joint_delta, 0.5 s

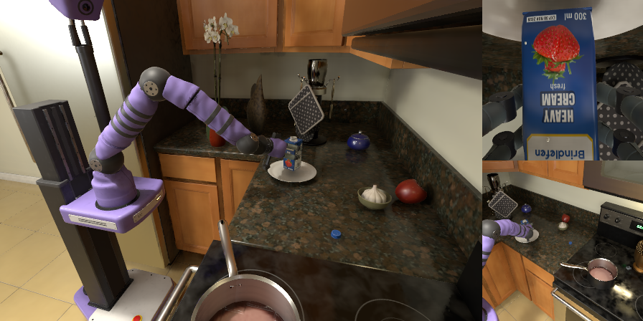R joints -2 38 11 95 -79 -39 -42, 709 277 106, 53 76 -37, -82 57 0, 49, tips 18 -33 146, 18 32 147, -18 33 146, -18 -32 146. Torso joints 500. Camera 776 -655 499, -26 87 -43, 96 27 -3

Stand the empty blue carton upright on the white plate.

R507528512507535501444485t500516496i500478494m500478494r500522494
